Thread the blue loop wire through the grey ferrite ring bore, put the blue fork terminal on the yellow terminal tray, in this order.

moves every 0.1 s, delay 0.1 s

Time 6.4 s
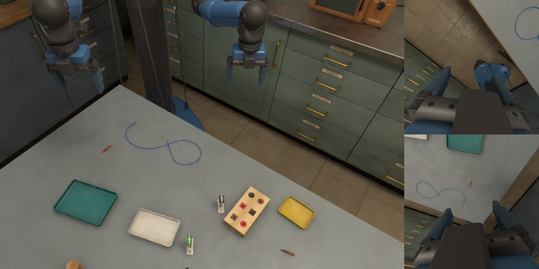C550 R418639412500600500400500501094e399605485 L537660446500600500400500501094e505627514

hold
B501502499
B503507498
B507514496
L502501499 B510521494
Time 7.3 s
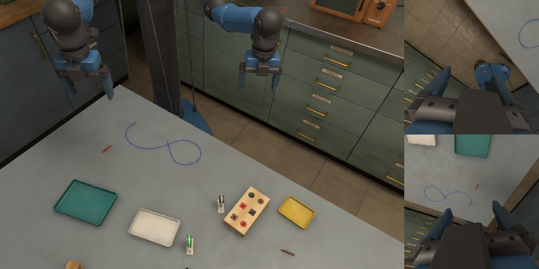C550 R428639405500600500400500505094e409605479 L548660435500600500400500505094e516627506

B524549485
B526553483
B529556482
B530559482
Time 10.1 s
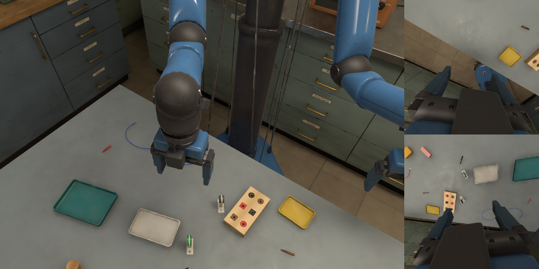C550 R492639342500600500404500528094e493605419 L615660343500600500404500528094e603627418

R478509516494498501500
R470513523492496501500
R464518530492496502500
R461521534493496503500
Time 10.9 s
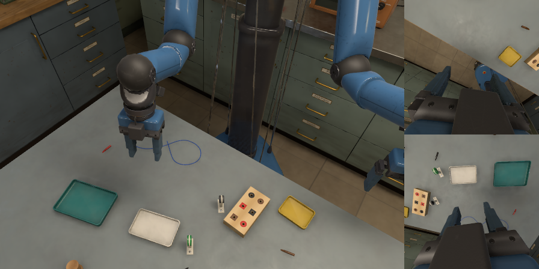C550 R464654368496598482402499518055e484626447 L615660343500600500404500528094e603627418

R467525544501497502500
R469527545503497502500
R471528545504497502500
R474529546504498501500
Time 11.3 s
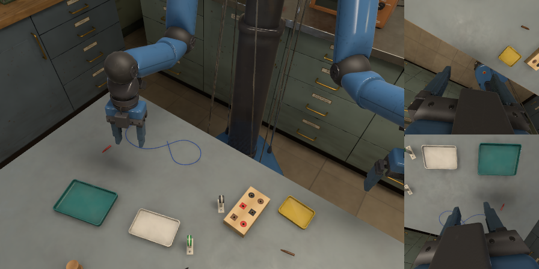C550 R450665387494599484401496512055e484632464 L615660343500600500404500528094e603627418

R476530547505499500500
R478531547506499499500
R479531547506499499500
R481531547506499498500
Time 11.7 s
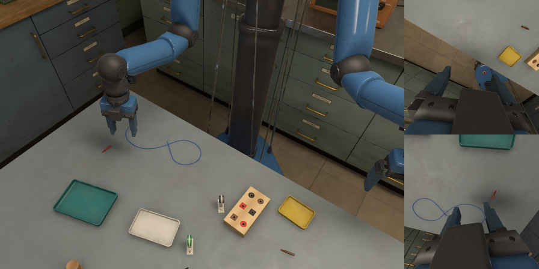C550 R439679408495600492401496510055e487635477 L615660343500600500404500528094e603627418

R485529543505500497500
R489524536504500498500
R492517526504500499500
R495510516503500499500
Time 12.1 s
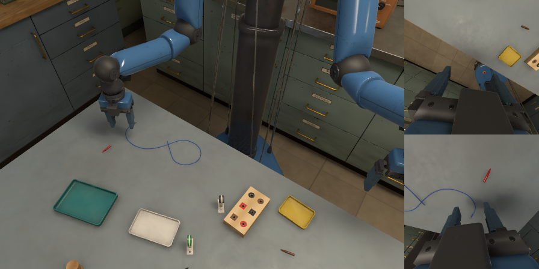C550 R433691426499600498400499509055e490635483 L615660343500600500404500528094e603627418

R497505508
hold
R500500500
hold
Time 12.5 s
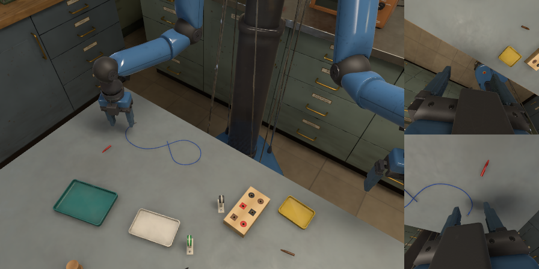C550 R432693429500600500400500509055e490635484 L615660343500600500404500528094e603627418

R500500500500500500465
R500505501500501500500
R500512502
R501519503500502500500
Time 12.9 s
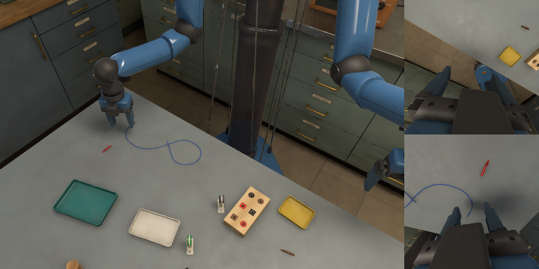C550 R432695429500600500400500510055e490635484 L615660343500600500404500528094e603627418

R501524503500503500500
R500523503500503500500
R500518502
R500512501
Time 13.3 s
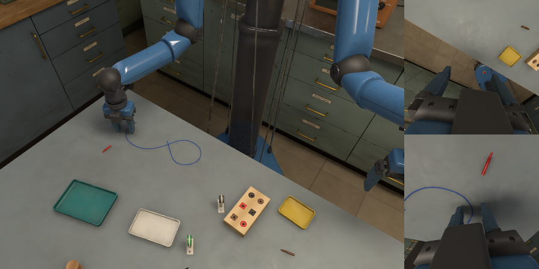C550 R432705430500600500401500513035e490635484 L615660343500600500404500528094e603627418

R500507501
R500508501
hold
hold
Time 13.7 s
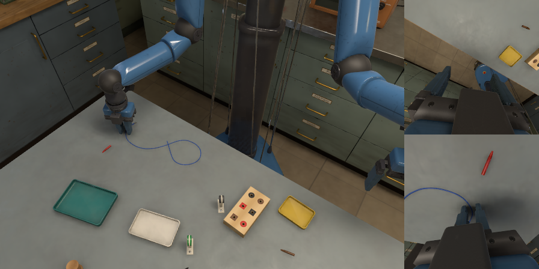C550 R432705430500600500401500513020e490635484 L616660343500600500404500528094e603627418

R501505500
R501502500500500500480
R501501501
hold
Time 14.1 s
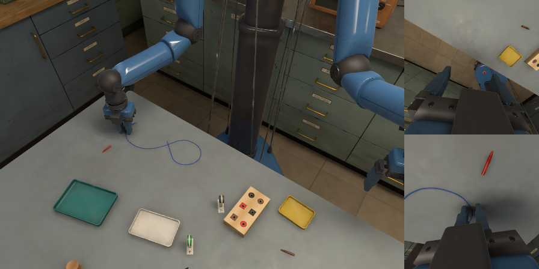C550 R432705430500600500401500513020e490635484 L615660343500600500404500528094e603627418

hold
hold
R500501500
hold
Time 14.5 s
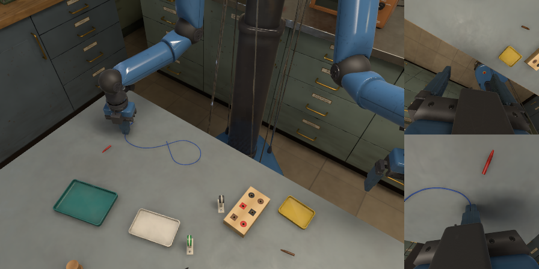C550 R433705431500600500401500513000e491635484 L615660343500600500404500528094e603627418

hold
hold
hold
R499500500
R499497499
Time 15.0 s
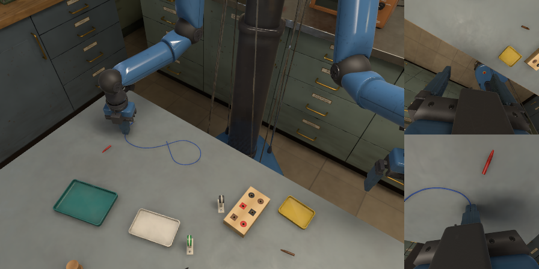C550 R433705431500600500401500513000e491635484 L615660343500600500404500528094e603627418

R500491498499500501500
R501482494497500503500
R503473489495500504500
R504464482492500507500
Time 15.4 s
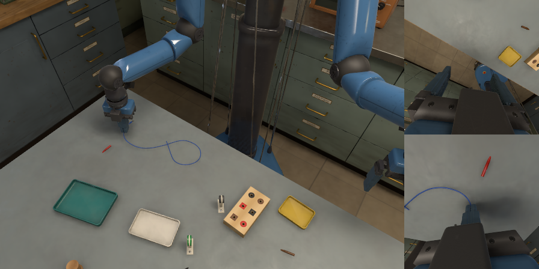C550 R433700429497600497401498513000e492635485 L615660343500600500404500528094e603627418

R505458476488502509500
R506457472483505510500
R507458469479508510500
R508459469476511508500
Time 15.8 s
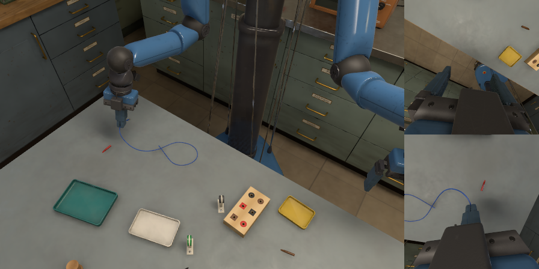C550 R435681417482596477403487520000e496635490 L615660343500600500404500528094e603627418

R509460469474512505500
R511461468474513501500
R511462467474514498500
R511462466476514494500
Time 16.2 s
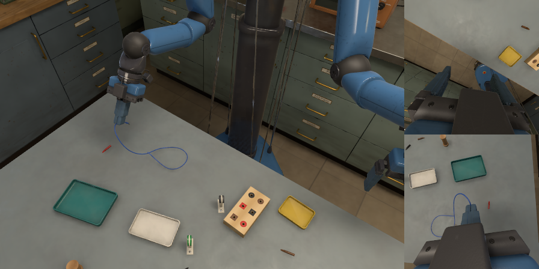C550 R439664403469580448410494543000e501634498 L615660343500600500404500528094e603627418

R512462465478512491500
R511465467482509491500
R509470471487506492500
R506478479492504494500
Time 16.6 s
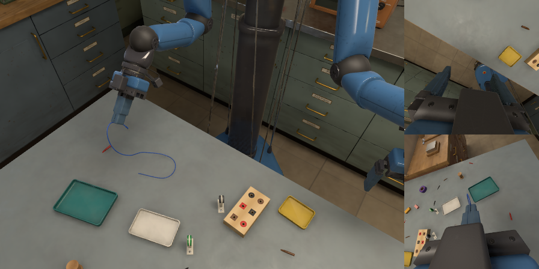C550 R444648389467565431420519556000e499635497 L615660343500600500404500528094e603627418

R504487487495502496500
R502494495
R501498499
hold
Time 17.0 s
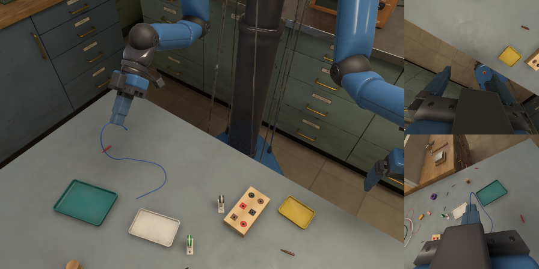C550 R446643384468562428422526557000e496635493 L615660343500600500404500528094e603627418

hold
hold
hold
hold
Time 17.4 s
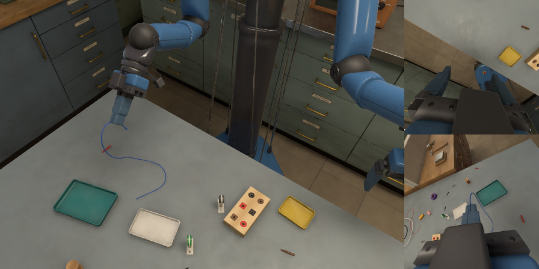C550 R446643384469562428422526557000e496635493 L615660343500600500404500528094e603627418

hold
hold
R504503496500499499500
R508507491500498498500 L499500500499499500460
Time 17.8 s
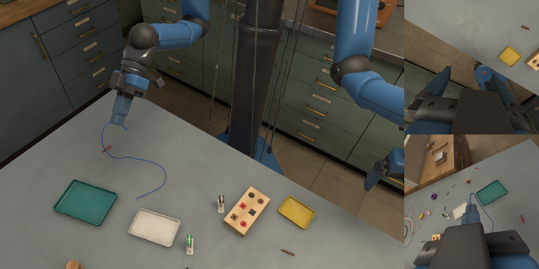C550 R446643383469562428422526557000e496635493 L615660343500600500404500528094e603627418

R513513485500498496500 L493500499496496500460
R518519479500498494500 L484500499493491500460
R523524475500500490500 L470501499487484502500
R526527473501503486500 L457501498481478504460
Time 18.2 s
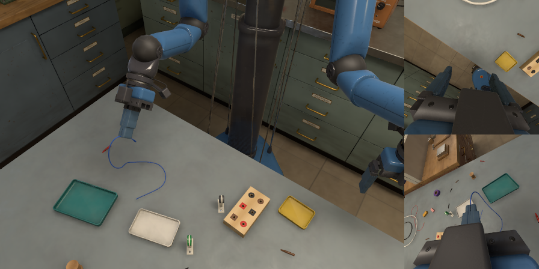C550 R453650375475564428423532555000e495635490 L610660343500600492402502518083e601628421

R526528475502507483500 L446502500479472508500
R525527479503510480500 L438503502478469513500
R524526484506512478500 L435504506480470518500
R524525487509514478500 L434506509483472522500
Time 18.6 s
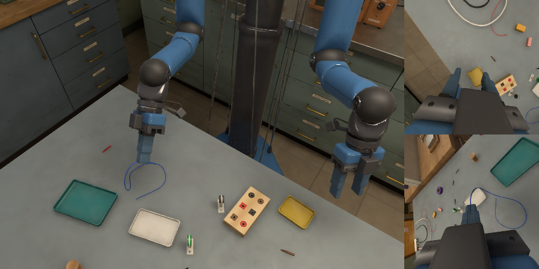C550 R464662365486572433442549565000e492635482 L585661343497592460404486476050e595634439

R524524489513514480500 L435510512487474526500
R525524491515514482500 L436513515491476530500
R525525492517514484500 L438516518495478531500
R525526493518513486500 L439518522498480532500
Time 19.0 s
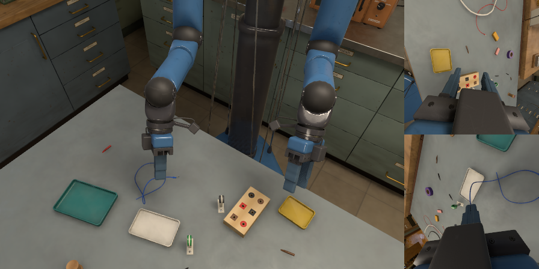C550 R475674360496587451473547584000e490634469 L557666349482579441433446448050e596635455

R525525494519511488500 L440520525501483533500
R525524496519509491500 L444522526504485533500
R523522496518507494500 L453523524505487529500
R520521496516505496500 L463524520505491524500
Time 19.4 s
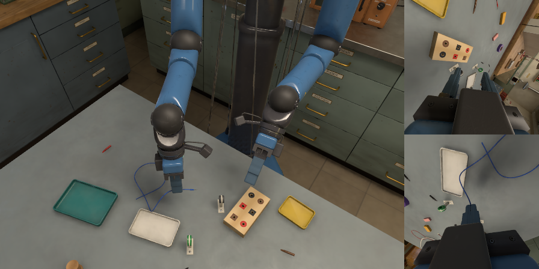C550 R486685358505597477494523597000e490629453 L532675360463568436480427434050e600635462

R516518497514502498500 L476523514504495516500
R512514499512500499500 L487520509503497509500
R508508499508500499500 L494515504
R505504500505500499500 L498509501
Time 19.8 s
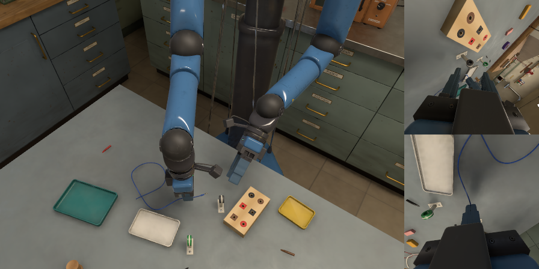C550 R492692356508600497498503600000e491621438 L522684366454562436501429430050e602635462

R503502501 L500504501
hold
hold
hold
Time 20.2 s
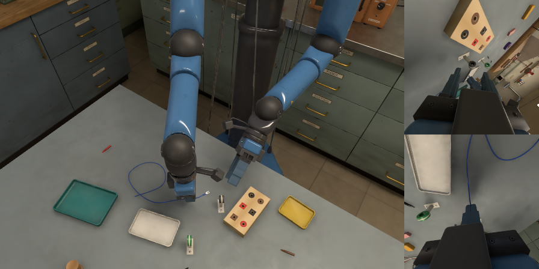C550 R493693356509600500498500600000e491619435 L522686366454562437501429430050e602635462

hold
hold
R501501500500503500500
R503501500500506500500 L500500500
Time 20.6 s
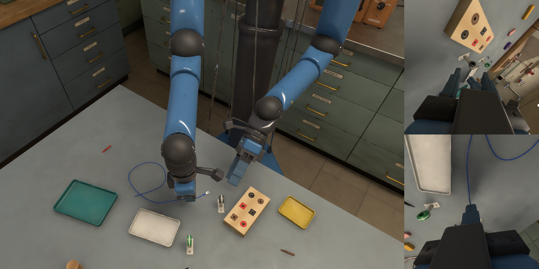C550 R493693356509600500498500600000e491619435 L522686366454562437501429430050e602635462

R505502501500510500500
R507503501500514501500
R509504501500516501500
R509503501500515500500
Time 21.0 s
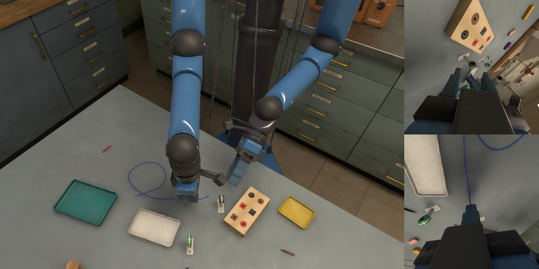C550 R496695357508600499516500599000e492620435 L522686366454562437501429430050e602635462

R507502501500511500500
R504501500500507500500
R502501500500504500500
hold
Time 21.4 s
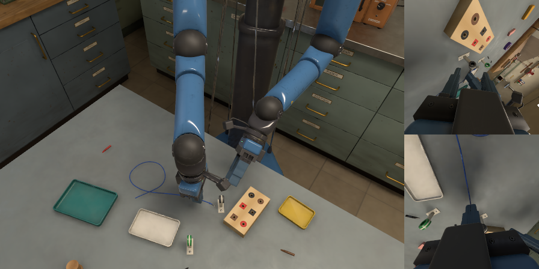C550 R498696357508600498531500595000e494620436 L522686366454562437501429430050e602635462

hold
hold
hold
hold
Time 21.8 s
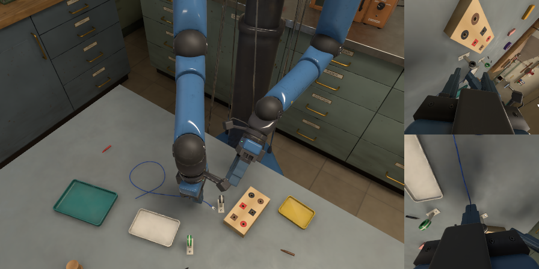C550 R499696357508600498531500595000e494620436 L522686366454562437501429430050e602635462

hold
hold
R499499500500497500500
R499499501500494500500
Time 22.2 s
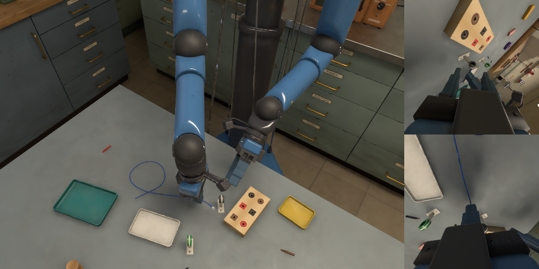C550 R499696357508600498531500595000e494620436 L522686366454562437501429430050e602635462

R499499501500490500500
R499498501500487500500
R499498501500485500500
R500498501500484500500
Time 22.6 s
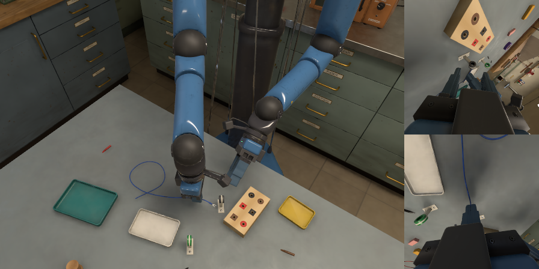C550 R498695357508600499514500599000e493620436 L522686366454562437501429430050e602635462

R500499501500484500500
R501499501500485499500
R501499501500489499500
R500499501500493500500
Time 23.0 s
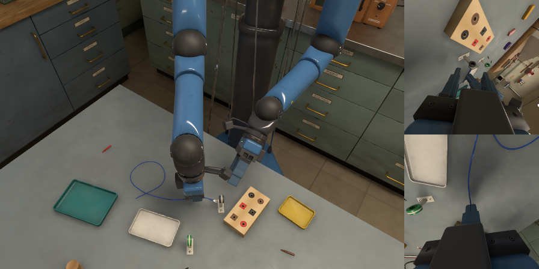C550 R498695357509600501491500600000e493619435 L522686366454562437501429430050e602635462

R500499501500496500500
hold
hold
hold
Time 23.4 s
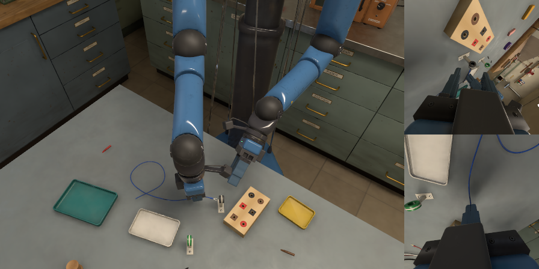C550 R498695358509600501486500599000e493619435 L522686366454562437501429430050e602635462

hold
hold
hold
hold
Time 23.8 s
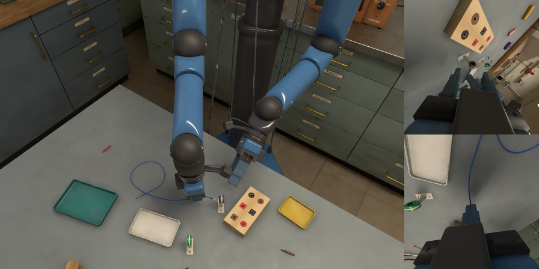C550 R498695358509600501486500599000e493619435 L522686366454562437501429430050e602635462

hold
hold
R501499500 L500500499500500500476
R502498499 L501501498
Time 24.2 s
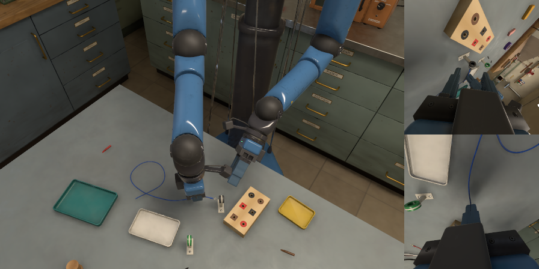C550 R498695358509600501486500599000e493619435 L522686366454562437501429430050e602635462

R504497499 L501503497
R506497500 L502504497
R507499500 L502504496
R508500500 L502504495
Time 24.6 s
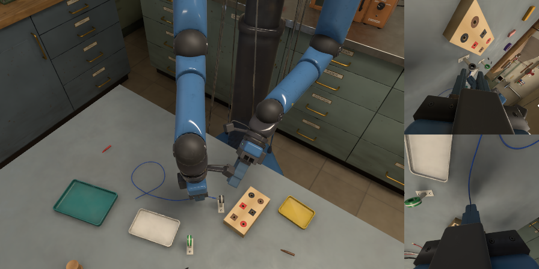C550 R500694357509600501486500599000e494619435 L523687364454562437501429429026e601635461

R508500500 L502504495500499500500
R508500499 L502504496
R509501499 L502504496
R509501499 L502505496
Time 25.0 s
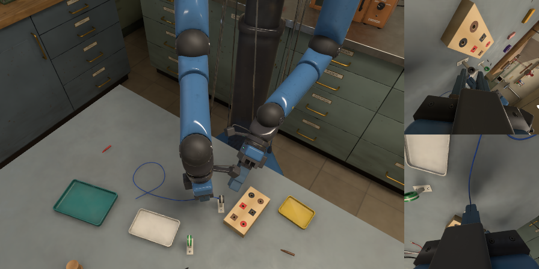C550 R504694357509600501486500599000e495619435 L524689362455562436502429430026e600635460

R510501499 L502504496
R511501499 L502503496
R509501499 L502503497
R506500499 L501502498
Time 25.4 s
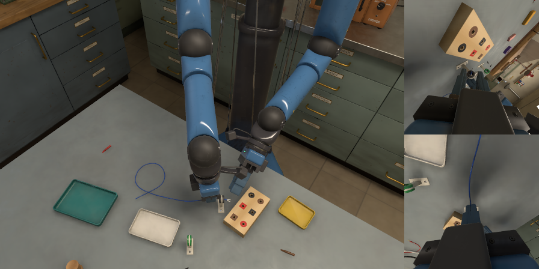C550 R508695357509600501486500599000e497618434 L525691360455562436502429429026e599635459

hold
hold
hold
hold
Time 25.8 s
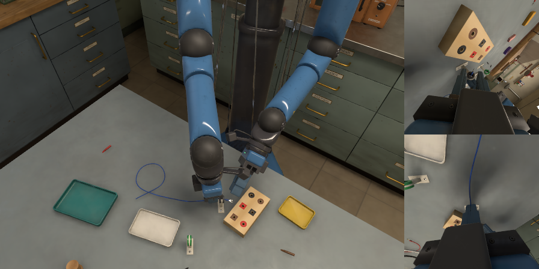C550 R509695356509600501486500599000e498618433 L525691360455562436502429429026e599635459

hold
R500500501
L500500501
hold
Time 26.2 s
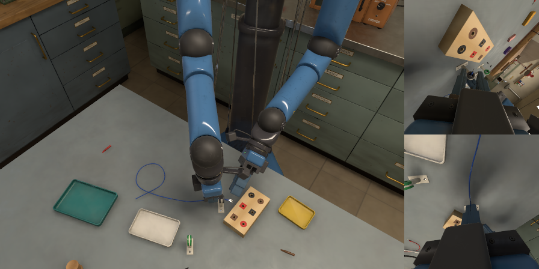C550 R509695357509600501486500599000e498618433 L525691360455562436502429429026e599635459

hold
R500499500
hold
L498501498
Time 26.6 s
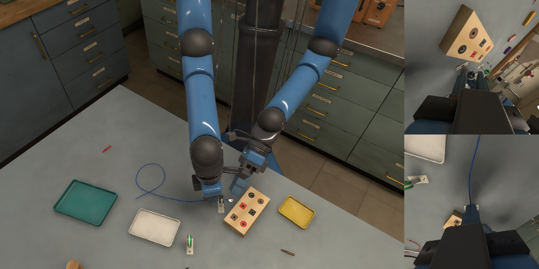C550 R509695357509600501486500599000e498618434 L525692360455562436502429429026e599635459

L496502495
L495504493
L494506492
L494505492
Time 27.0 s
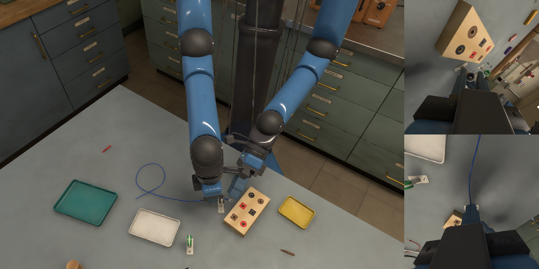C550 R509694357509600501486500599000e498618434 L523693358455562436502429429026e597635457

L495505493
L496505495
L497503497
hold
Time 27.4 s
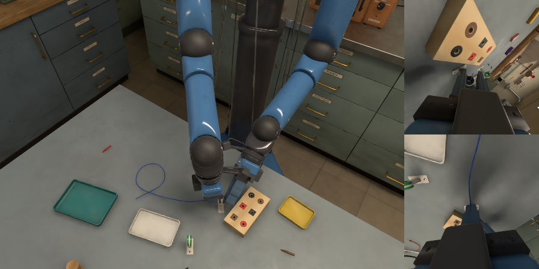C550 R509695357509600501486500599000e498618434 L521695355455562436502429429026e594635453

L500500500
L500500500500500500474
hold
hold
hold
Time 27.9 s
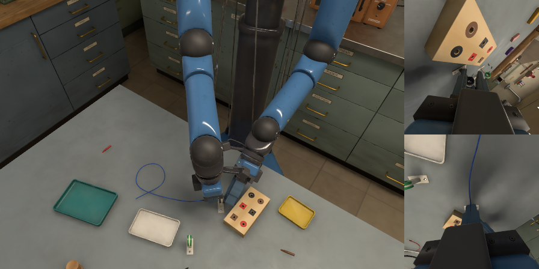C550 R509695357509600501486500599000e498618434 L520696355455563436502429429021e594635453

hold
hold
hold
hold
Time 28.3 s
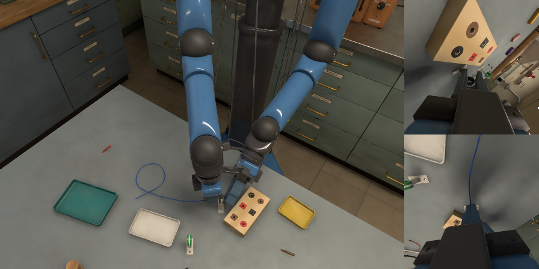C550 R509694357509600501486500599000e498618434 L520696355455563436502429429021e594635453

L500499500500500500510
L500499500500500500506
hold
hold
hold
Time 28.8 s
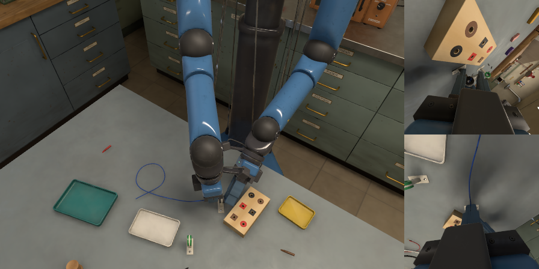C550 R509695357509600501486500599000e498618434 L520695355455562436502429429027e594635453

L501501500
L502501500
L503500500
L502500500
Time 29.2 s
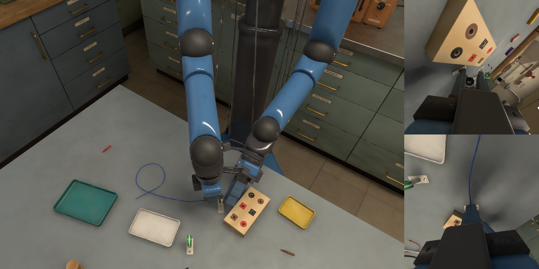C550 R509695357509600501486500599000e498618434 L521696355455563436502429429027e594635453

hold
hold
L500500500500500500473
hold
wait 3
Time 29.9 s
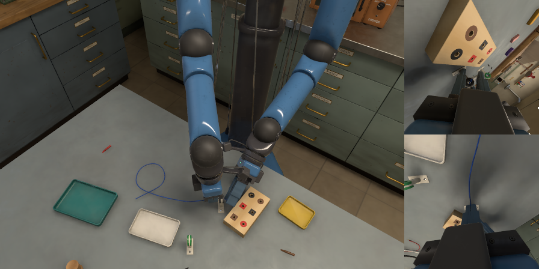C550 R509695357509600501486500599000e498618434 L521696354455563436502429429024e594635453

hold
hold
hold
hold
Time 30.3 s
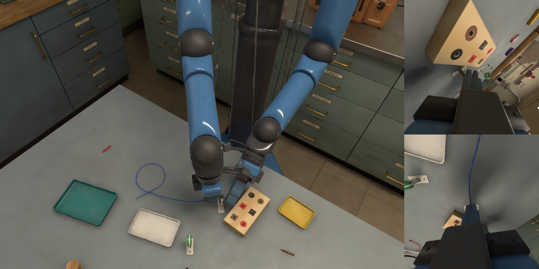C550 R509695357509600501486500599000e498618434 L521696354455563436502429429003e594635453

hold
hold
hold
R500500500500500500522
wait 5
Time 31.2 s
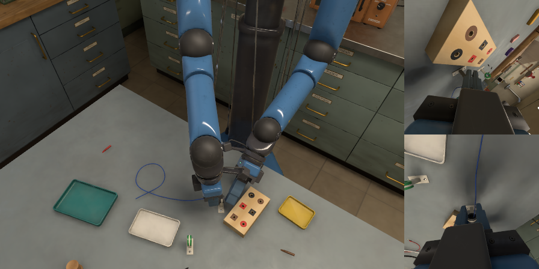C550 R509695356509600501486500599022e498618433 L521696354455563436502429429003e594635453

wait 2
R499497501
R497493501
R494488500499500500500 L502498501
R490483500499501500500 L506497501
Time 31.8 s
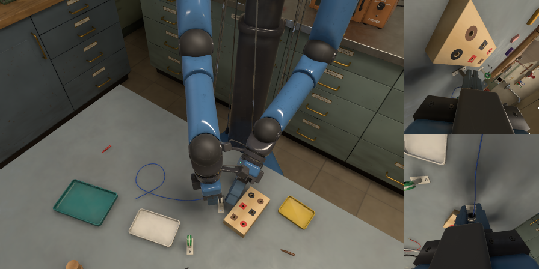C550 R508693357509600501486500599022e498619434 L521696354455563436502429429003e594635453

R485480501498505499538 L513495501
R480481503495509497500 L521493501
R475485506492514495500 L530492501500502500500
R471490508491519494500 L537492499500503500500
